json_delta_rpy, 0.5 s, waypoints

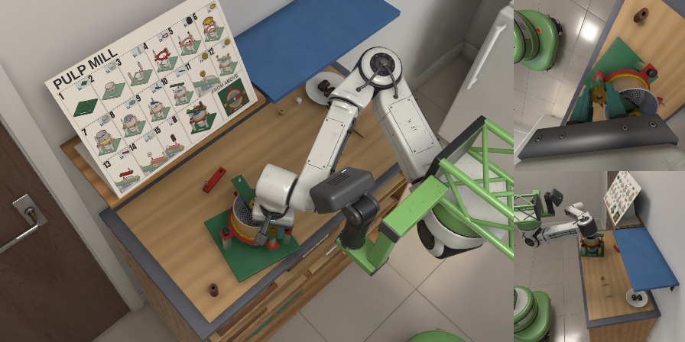R 635 220 202, 0 0 -100, 80 61 0, 27. Base. Camera 259 621 1359, 39 -36 -85, -67 -74 0

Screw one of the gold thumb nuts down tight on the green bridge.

{"arm": {"position": {"x": -0.1, "y": -0.3, "z": 1.6}, "rotation": {"roll": 0.4, "pitch": -0.3, "yaw": 0.0}, "grip": 0.41}, "base": {"forward": 0.0, "left": -0.1, "turn_left": 0.0}}
